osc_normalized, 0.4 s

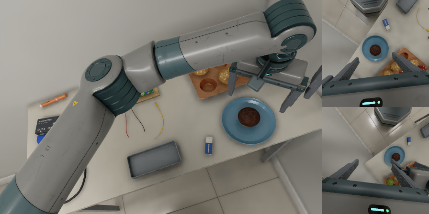R 703 -168 272, 0 0 -100, 0 100 0, 128. L 703 -5 172, 0 0 -100, -1 100 0, 128. Camera 380 -2 733, 30 37 -88, 47 -86 -20

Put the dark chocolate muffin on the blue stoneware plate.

done
